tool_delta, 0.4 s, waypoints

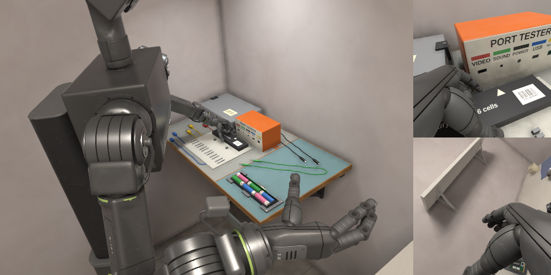R 130 303 316, 59 -13 79, 81 9 -59, 81, tips 13 -10 103, 18 89 104, 3 90 105, -11 90 102, -24 88 86. L 9 782 1255, 32 82 -48, -84 0 -55, 43, tips 13 -2 105, 13 -77 106, 5 -37 62, -8 -34 55, -18 -33 50. Base. Camera 805, -7 52 85, 99 12 0

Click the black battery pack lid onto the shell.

R500500500500500500500 L499500502500500500491t500494500i500508500m500500500r500500500l500500500 B500500500
